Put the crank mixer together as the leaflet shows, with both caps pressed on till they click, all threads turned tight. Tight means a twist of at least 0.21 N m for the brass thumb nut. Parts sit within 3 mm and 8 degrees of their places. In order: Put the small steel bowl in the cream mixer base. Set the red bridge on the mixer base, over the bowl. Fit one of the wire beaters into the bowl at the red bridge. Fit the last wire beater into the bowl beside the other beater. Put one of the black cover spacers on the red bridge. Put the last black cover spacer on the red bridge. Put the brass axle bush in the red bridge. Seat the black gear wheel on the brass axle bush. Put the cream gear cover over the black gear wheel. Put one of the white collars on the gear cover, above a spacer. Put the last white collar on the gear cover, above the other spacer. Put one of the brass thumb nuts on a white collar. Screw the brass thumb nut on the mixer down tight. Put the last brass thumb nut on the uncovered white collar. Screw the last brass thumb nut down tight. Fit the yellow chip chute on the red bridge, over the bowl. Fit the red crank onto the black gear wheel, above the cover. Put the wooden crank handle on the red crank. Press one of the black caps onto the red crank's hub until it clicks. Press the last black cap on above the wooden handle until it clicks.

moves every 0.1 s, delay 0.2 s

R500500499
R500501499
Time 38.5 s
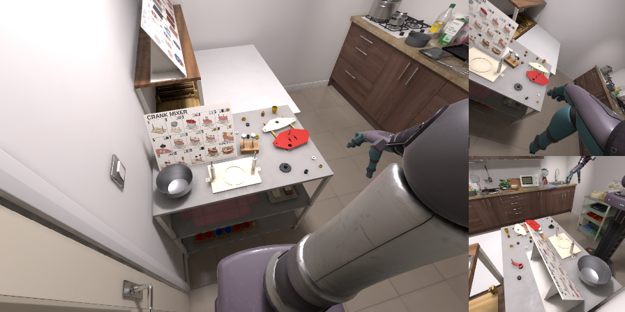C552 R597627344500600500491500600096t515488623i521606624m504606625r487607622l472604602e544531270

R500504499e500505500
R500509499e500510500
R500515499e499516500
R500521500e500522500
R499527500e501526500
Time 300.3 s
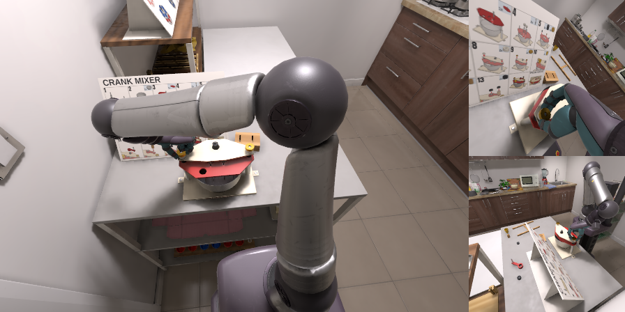C552 R459620348500600500577500563019t514529624i523563625m507563625r490543556l478542551e516538296

R501499500500522500500
R501499500499523500500
R501499500499519500500
hold
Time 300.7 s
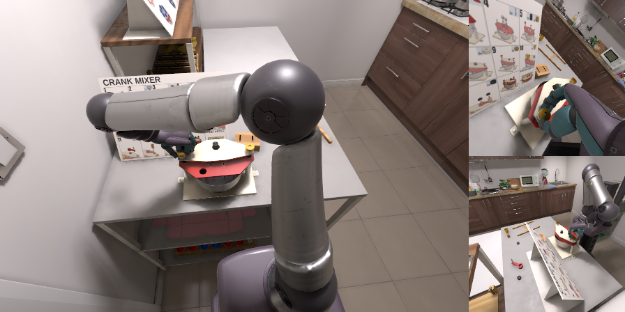C552 R459620348500600501590500544019t514529624i523563625m507563625r490543556l478542551e512541300

hold
hold
hold
Rt506529489i498485494
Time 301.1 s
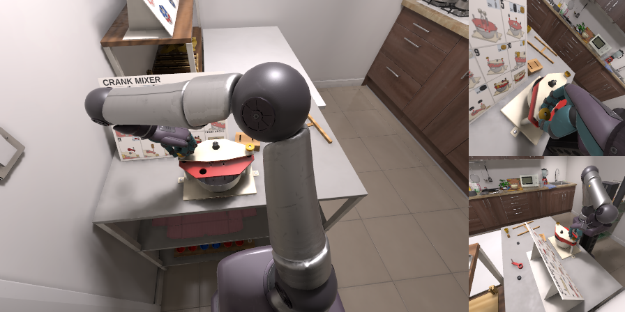C552 R459620348500600500596500529019t514529624i523563625m507563625r490543556l478542551e510543303

Rt503515496i499492498m499493497
Rt500499500i500501500m500501500
Rt500498500i500503500m500502500
Rt500496500i500504500m501504500
Rt500490500i500511500m500511500r500499502l500499502
Rt501489499m500513499r500499504l500499503
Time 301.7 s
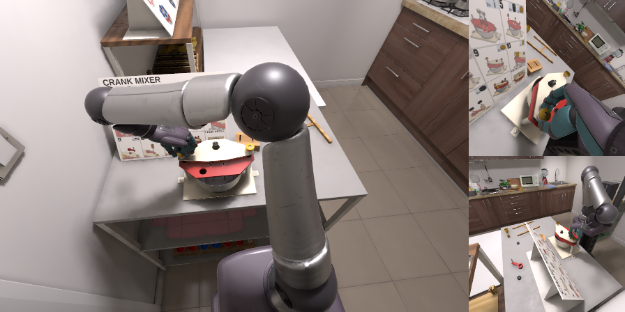C552 R459620348500600500596500528023t514527625i524565625m507565626r490543556l478542551e510543303

Rt501493500m499509500r500497505l501498506
Rt501498500m500502500r500499506l501499503
R501499499t500501500m500499500r500500504l501498504
Rr500501503l501499503
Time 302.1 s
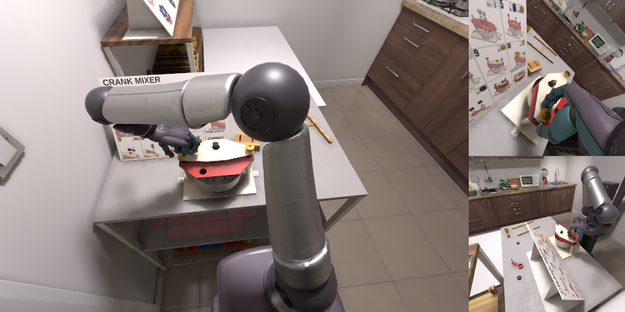C552 R459620348500600500596500528044t515517624i524575626m507577625r490541560l478541554e510543303

R501499499500498500500t500501500r500500502
R501499499500495500500r500500502l500500502
R501499499500489500500
R501499499501484501500r500500501
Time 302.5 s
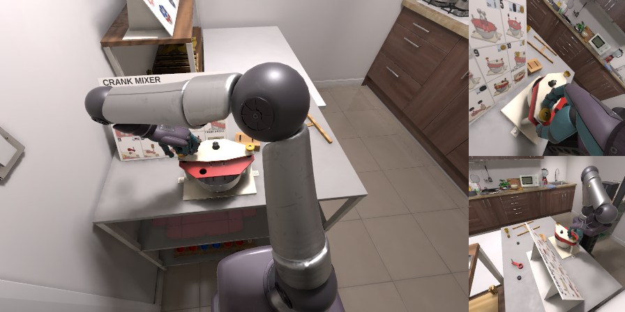C552 R459620348500600500596500528043t515518624i524575626m507576625r490541564l479539558e510543303

R501499499501479501500
R501499499501477500500
R501499499500475500500
R501499499500475500500
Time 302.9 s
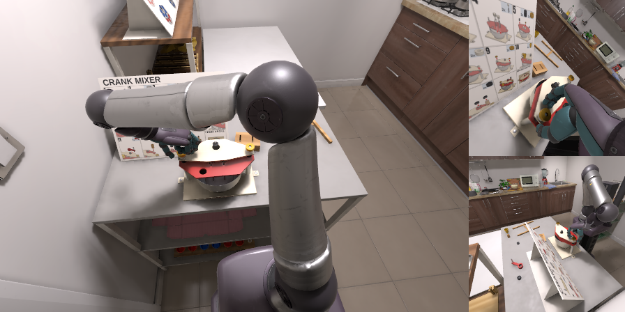C552 R459620348499600500591501542043t515518624i524575626m507576625r490541566l478539560e512541300

R502499499500474500500
R501499499500474500500
R501499499501474500500e518492486
R501499499501475500500
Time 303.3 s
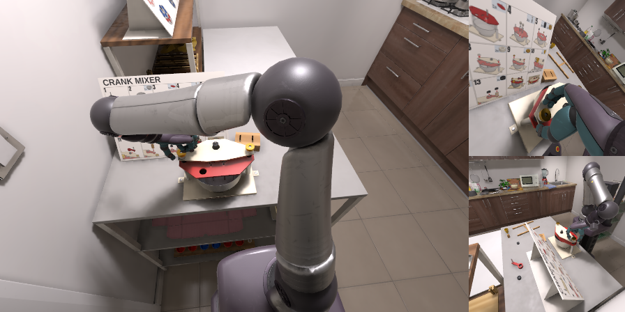C552 R459620348500600500577500564043t515518624i524575626m507576625r490541566l478539560e516538296

R501499499501475500500
R502499499500475500500
R501499499500474501500
R502499499500474501500
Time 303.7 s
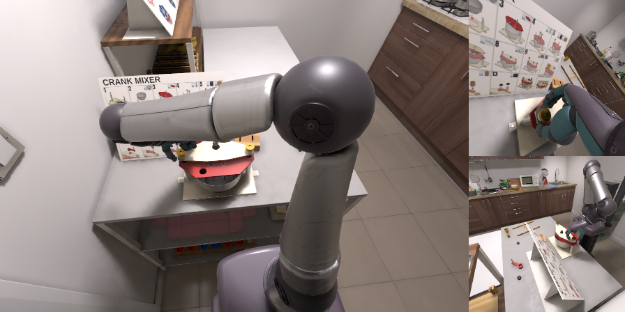C552 R459620348500600500556500583043t515518624i524575626m507576625r490541566l478539560e521535291

R501499498500474501500
R501499499500474500500
R501499499501475500500
R501499499501475500500
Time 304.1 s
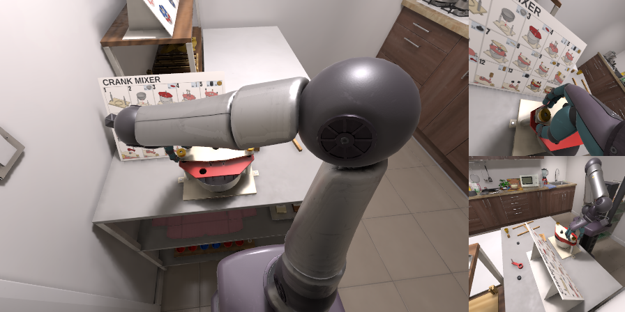C552 R459620348500600500531500595043t515518624i524575626m507576625r490541566l478539560e526533285

R501499499501475500500
R502499499500474500500
R502499500500474501500
R502499499500474501500
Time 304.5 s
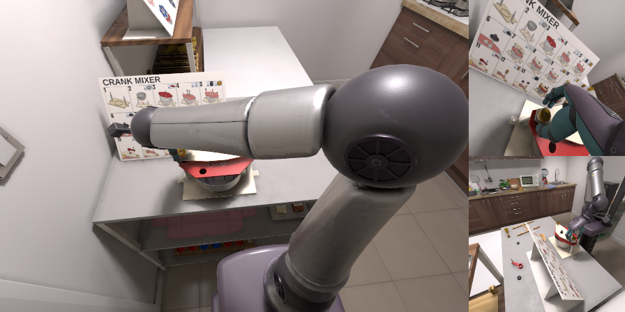C552 R458620348500600500504500600043t515518624i524575626m507576625r490541566l478539560e530531279

R501499499500475501500
R501499499500475500500
R501499500500475500500
R501499500501474501500
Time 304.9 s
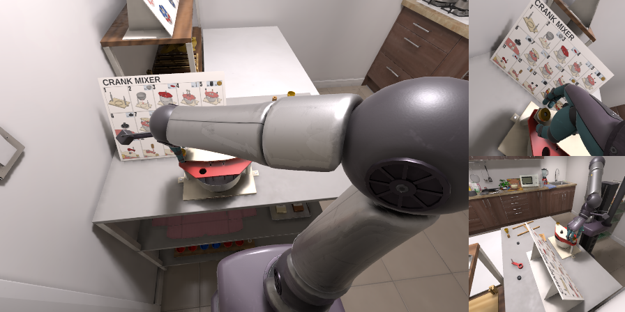C552 R459620348500600500476500597043t515518624i524575626m507576625r490541566l478539560e532531273

R501499500501474501500
R501499500501474501500
R502499501501475500500e508500507
R501499500500476500500
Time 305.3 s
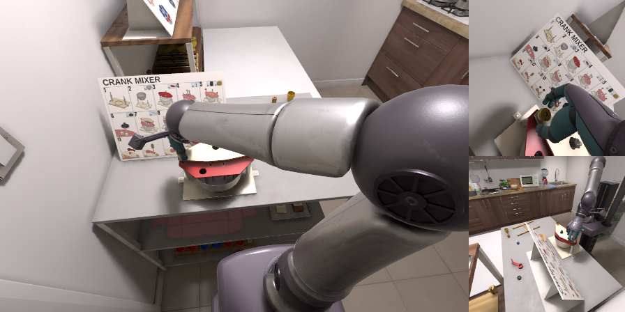C552 R458620348500600499451500587043t515518624i524575626m507576625r490541566l478539560e533530270

R501498501500479501500
R501498500500484501500
R501499500501489501500
hold
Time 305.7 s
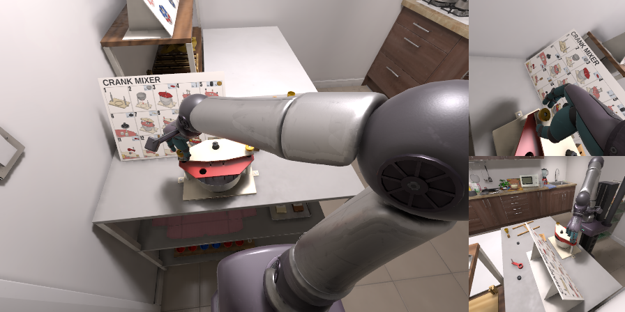C552 R458620348500600500430500572043t515518624i524575626m507576625r490541566l478539560e535531273

R501499499
R501499499500499500500
hold
hold
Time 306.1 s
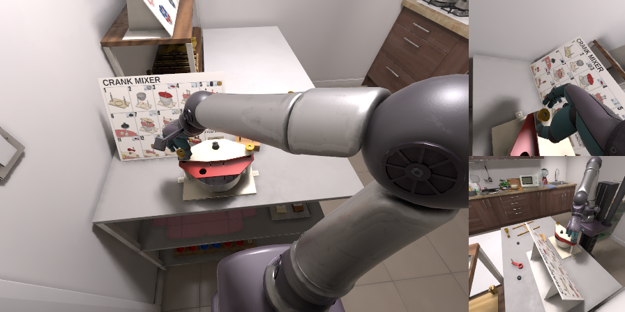C552 R458620348499600500424499565043t515518624i524575626m507576625r490541566l478539560e537531274

hold
R501500498
Rt500505500i500495500m500495500
R501501498
Ri500495500m500495500
Rt500504500i500494500m500495500
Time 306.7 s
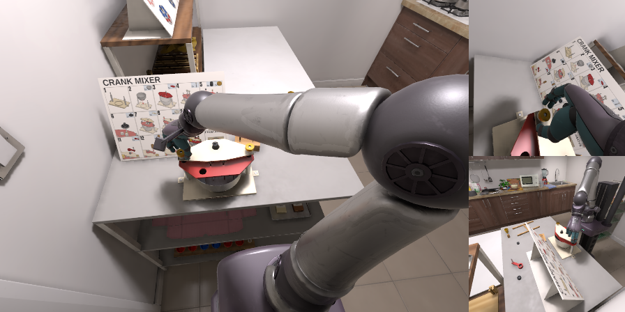C552 R458620348500600500424500565038t515520624i524573626m507574625r490541566l478539560e537531274

Rt500504500i500494500m500495500
R502499499t500504500i500494500m500495500
Rt500504500i500494500m500495500
Rt500504500i500494500m500495500
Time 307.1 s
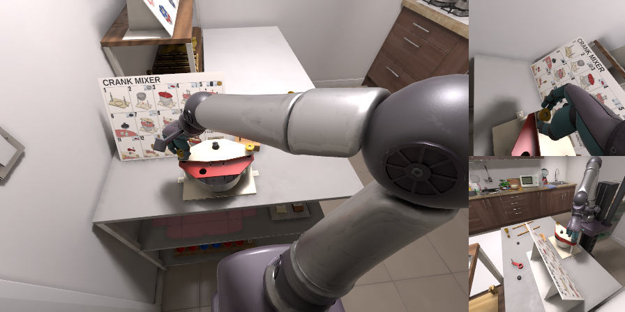C552 R458621348500600500424500565027t515525624i524566626m507567625r490541566l478539560e537531275

Rt500499500i500496500m500495500
Rt500506499i499496499m500497499
R501500499499499499500t501518494i498491496m499493496r500500498l500500498
Rt503530489i498486494m499488494r500500497l501500497
Rt503531488i498485494m499486493
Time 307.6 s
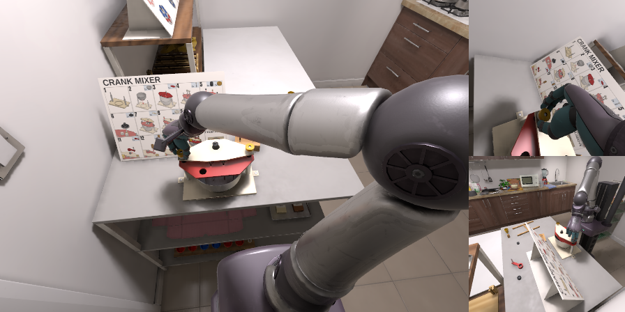C552 R459620348500600500424499565021t515527625i524562626m507563626r490541566l478539560e537531274

R501499499500500500500i498484495r500500497l501501497
Rm499486494r500500497
Rl500500498
Ri497485494r500500497l500500498
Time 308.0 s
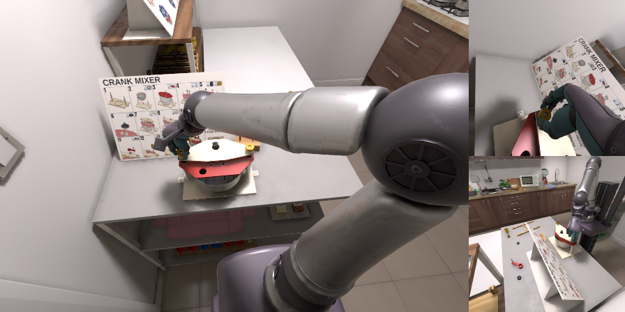C552 R458621348500600499423501564018t516529624i524561625m506563625r490540562l479540556e537531275

hold
Rr500501497l500501498
R502499500500501500500
R502499500500507500500
R502499500500513500500r500501498l500501498
R501499499500518500500
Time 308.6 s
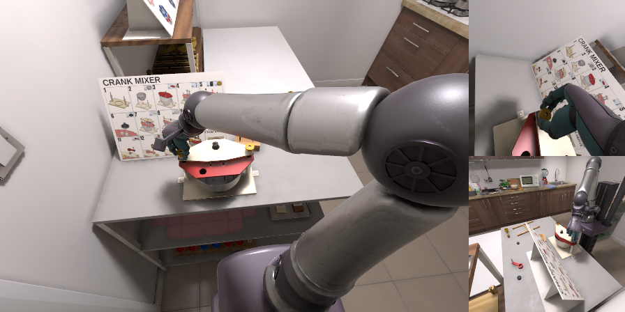C552 R458621348500600499423500564018t515529624i525561625m506563625r490541558l479541553e537531275

R501499499500521500500
R502499500500522500500r499501499
R502499500501523500500
R502499500501523500500
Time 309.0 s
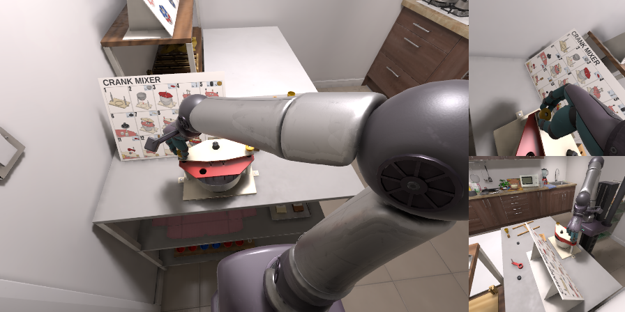C552 R458621348500600499435501576018t514529624i525560625m506563625r490542556l478541551e535530272

R502499499501523500500
R502499500500522500500
R502499500500522500500
R502499500500523500500
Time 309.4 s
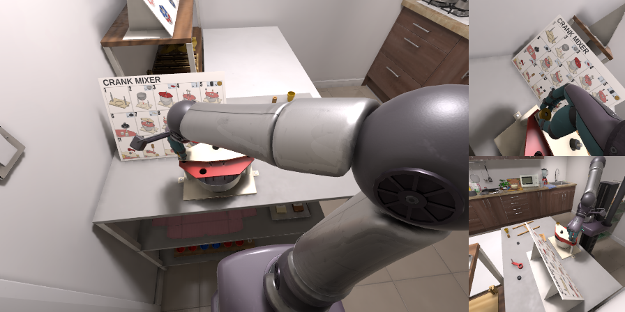C552 R459621348500600500455500589018t514529624i525560625m506563625r490543556l478542551e533530271

R502499500500523500500
R502499500500523500500
R502499500500523500500
R502499500501523500500
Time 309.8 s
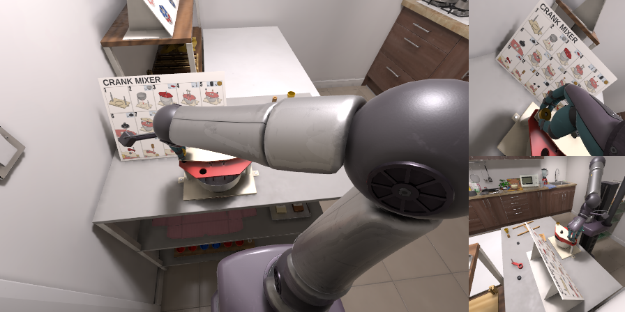C552 R459621348500600499477501597018t514529624i525560625m506563625r490543556l478542551e532531273

R502499499500523500500
R502499499500522500500
R501499499500522500500
R502499499500522499500t505529488i496485494
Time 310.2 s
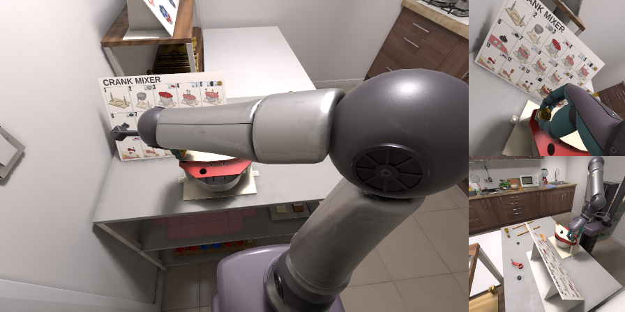C552 R459621348500600500501500600018t514529624i525560625m506563625r490543556l478542551e530531278

R502499499500523499500
R502499499500523500500
R502499499500523500500
R502499499500522500500
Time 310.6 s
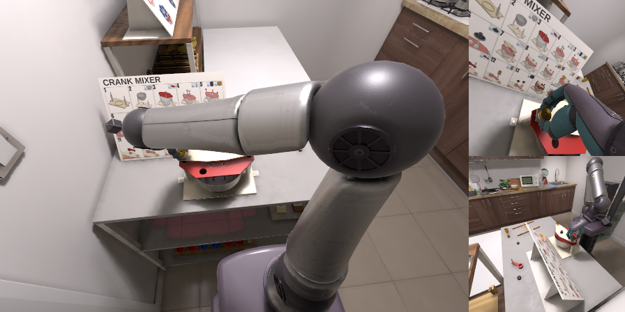C552 R459621348500600500524500597018t514529624i524560625m506563625r490543556l478542551e527532283

R502499499500522500500e487508521
R502499499500522500500t507530488m500485493
R502499499499522500500
R502499499499518500500
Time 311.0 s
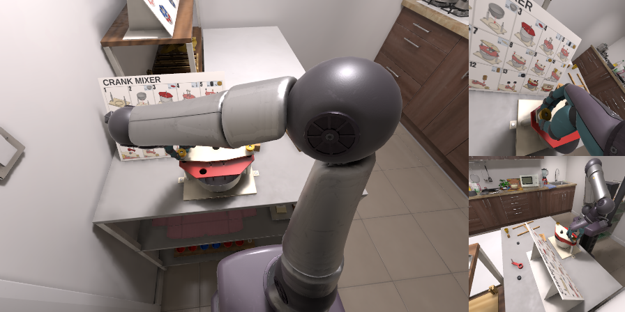C552 R459621348500600500547500588018t513529624i524560625m506563625r490543556l478542551e523534288

R502499498499514500500
R502499498500511500500
R502499498500509500500
R502499498500508500500
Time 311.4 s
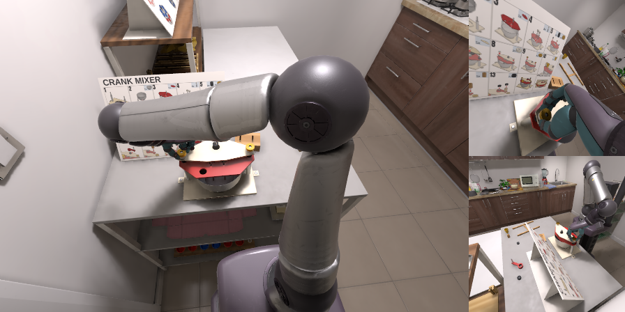C552 R459621348500600500563500577018t513529624i524560625m507564625r490543556l478542551e520536293

R502499498499508500500
R502499498499508500500
R502499498499508500500t509530488
R502499498499508500500
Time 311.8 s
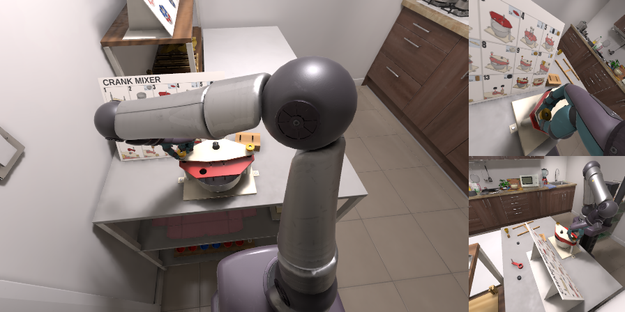C552 R459621348500600501570500571018t513529624i524560625m507564625r490543556l478542551e518537295

R502499498500508500500
R502499498500508500500
R502499498500508500500
R502499498499508500500
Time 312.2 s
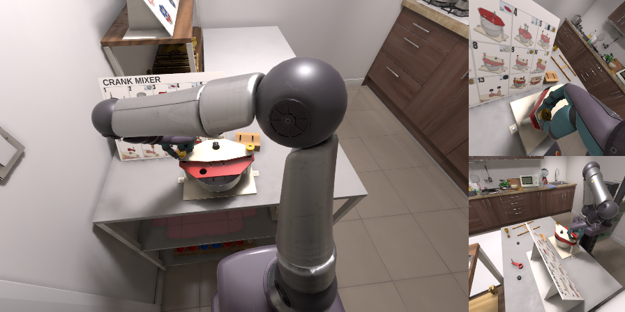C552 R459621348500600500576500565018t514529624i524560625m507564625r490543556l478542551e517538296

R502499498499508500500
R502499498499507500500
R502499498499507500500
R502499498500508500500
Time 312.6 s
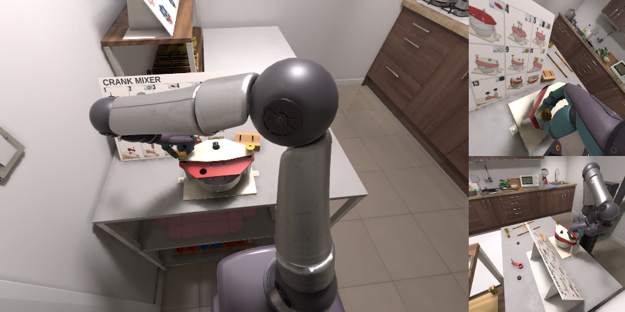C552 R459621348500600500581500559018t514529624i524559625m507564625r490543556l478542551e515539297

R502499498500509500500t510530488
R502499498500513500500
R502499498499516501500
R502499498499516500500
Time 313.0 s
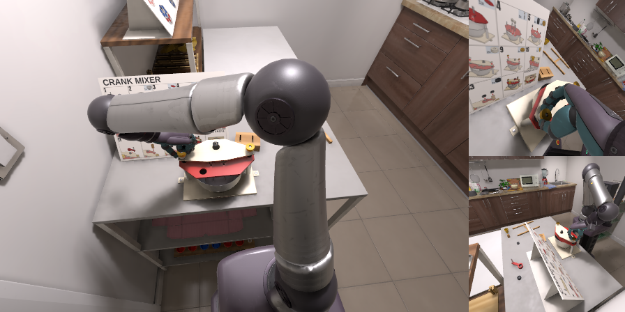C552 R459621348500600500585499552018t514529624i524559625m507564625r490543556l478542551e514540298

R502499497499513500500
R502499497499510500500
R502499497499509500500
R502499497499508501500
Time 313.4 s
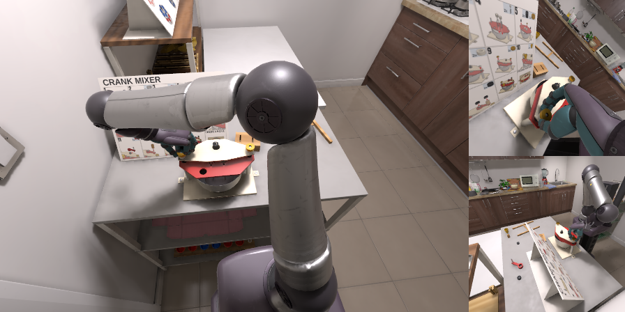C552 R459621348500600500592500539018t515529624i524559625m508564625r490543556l478542551e511541300

R501499497500508501500
R501499499500499500500
Rt510531488i497487495m498483492
hold
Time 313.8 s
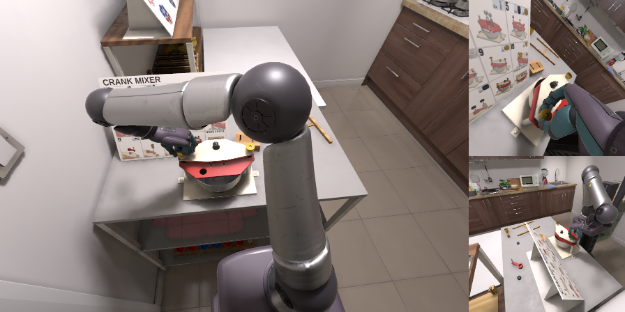C552 R459621348500600500595500531018t514529624i524559625m508564625r490543556l478542551e510542301

hold
hold
Rt508523492i498491496m498487494
Rt503508498i499497499m499495498
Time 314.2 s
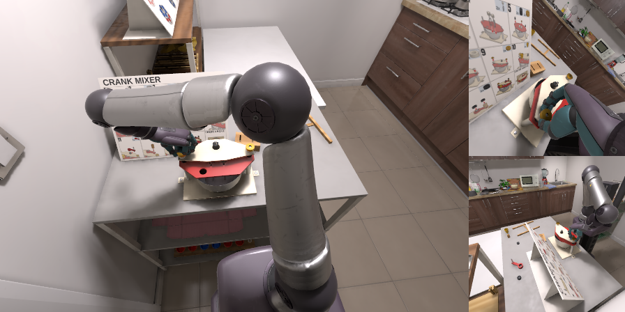C552 R459621349501600500594499534018t515529624i523559625m507564625r490543556l478542551e510542301

Rt500499500i500501500m500501500
Rt500497500i500503500m501503500
Rt501496500i500505500m501505500
Rt501493500i500513500m500510500r500500503l500499504
Ri500514500m499506500r500499503l500499503
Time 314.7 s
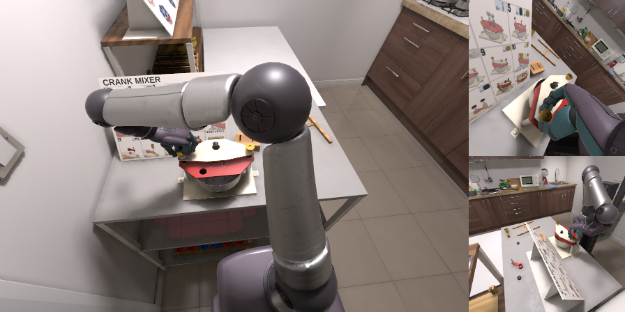C552 R459621349501600500594499534023t514526624i523561625m507566625r490543556l478542551e510542301

Rt500497500i500508500m499503500r500498507l501498506
R501498499i500501500m499499500r500499504l500500503
R501490499t500501500r500500504l500500503
R503481500t500496500i500504500m500504500r500500503l500500502
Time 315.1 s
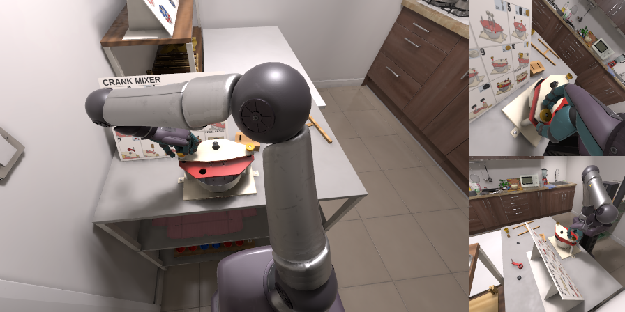C552 R459621348501600500594499534039t515520624i523574625m507573625r490541561l478540555e510542302

R508476506500498500500r500500502
R515478515500495500500m500504500r500500502
R527484529500491500500r500500502l501500501
R538489541500487500500
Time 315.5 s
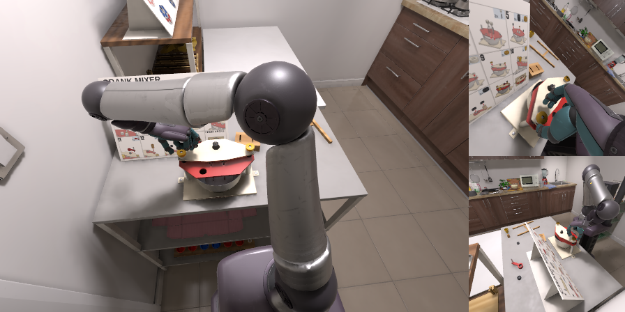C552 R460615349501600500594500535044t515517624i523577625m507576625r490541564l478540558e511541300

R547494549500484500500r500499501
R551498553501483500500l500499501
R553500553501482501500e529494496
R553502554501482501500
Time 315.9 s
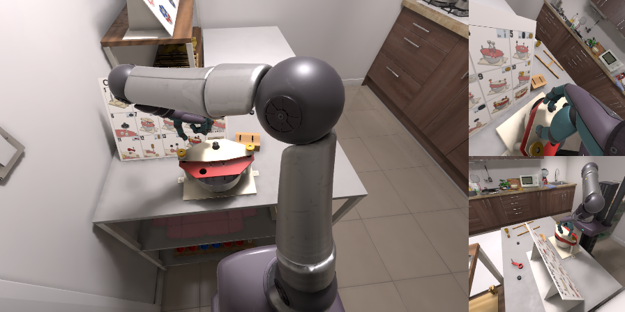C552 R471612362500600499588500547046t515516624i523577625m506577625r490540566l479540559e517539298

R553503554501481500500
R552504555501481500500
R550505557501481500500
R548506558500481500500
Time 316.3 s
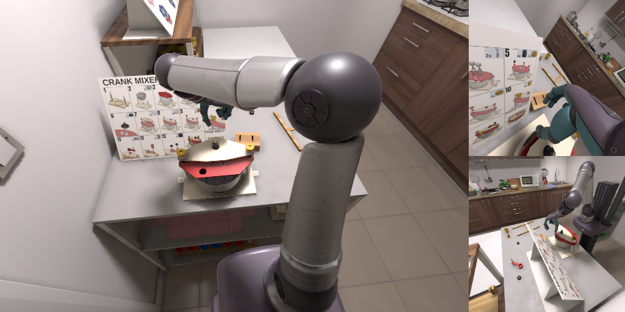C552 R487613379500600500577500563046t515516624i523577625m506577625r490540566l478539560e525537297

R545508561501481500500
R542509563501481500500
R540509564501481501500e522518532
R538509565501481501500e525522537
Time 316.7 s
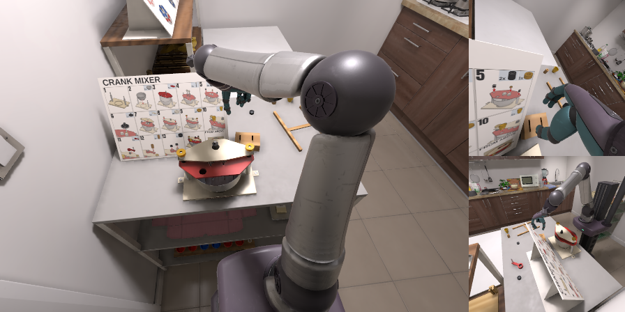C552 R502615397500600499563500578046t515516624i523577625m506577625r490540566l478539560e531538300

R538509565501481501500
R537510566501481501500
R536512566501481501500
R534515566501481501500
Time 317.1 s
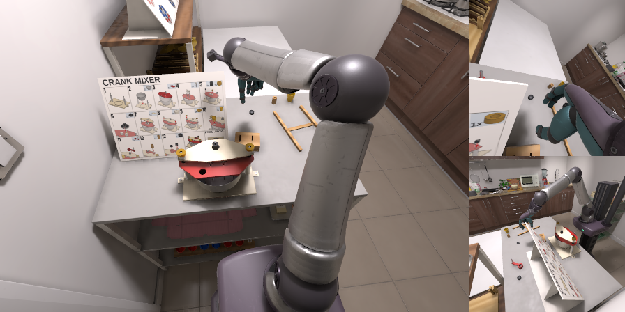C552 R513618416500600499546501589046t515516624i523577625m506577625r490540566l478539560e538544311

R530522565501481501500
R525529563501481500500
R519538561501481500500
R513543556501482500500
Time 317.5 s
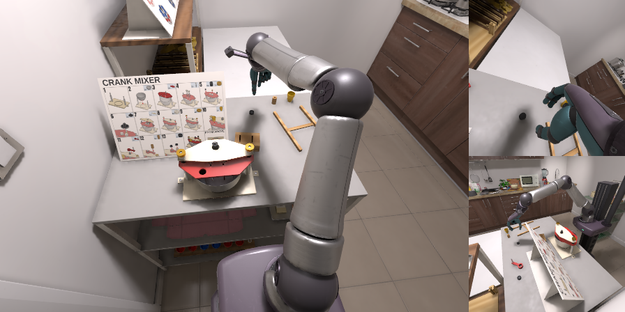C552 R524623437500600499527501596046t515516624i523577625m506577625r490540566l478539560e546556324

R509540545501486501500
R505533533501490501500
R502521519501494501500
R500511509
